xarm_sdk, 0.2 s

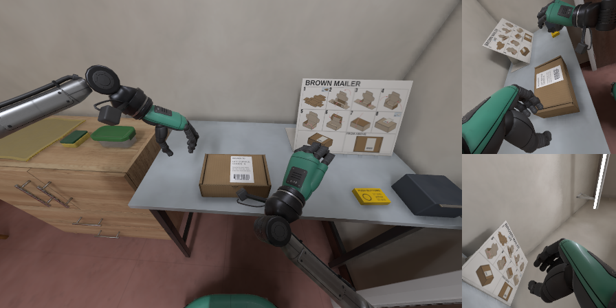R 442 -216 173, 57 -72 -40, 48 -10 87, 26, tips 15 26 125, 21 67 126, 4 67 125, -13 68 122, -27 70 109. L 489 146 171, -2 1 -100, -33 95 1, 42, tips 15 -18 125, 21 -75 126, 4 -76 125, -13 -76 121, -28 -78 109. Base. Head 0 34. Camera 157 0 470, 73 0 -69, 0 -100 0
right.set_servo_cartesian([442.4, -215.7, 172.7, 114.4, 16.7, 46.1])
right.set_gripper_position(228)
right.move_thumb(15.0, 26.3, 124.8)
right.move_index(20.8, 67.2, 125.6)
right.move_middle(4.0, 67.1, 125.5)
right.move_ring(-12.6, 68.2, 121.9)
right.move_little(-27.4, 69.9, 109.4)
left.set_servo_cartesian([489.3, 146.3, 170.6, 179.4, -0.8, -161.0])
left.set_gripper_position(371)
left.move_thumb(15.1, -18.3, 124.5)
left.move_index(21.1, -74.7, 125.6)
left.move_middle(4.3, -75.6, 125.3)
left.move_ring(-12.6, -75.6, 121.5)
left.move_little(-27.7, -77.8, 109.0)
base.move(0.0, 0.0, 0.0)
head.move(-0.1, 34.5)

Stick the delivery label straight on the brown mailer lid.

finish()
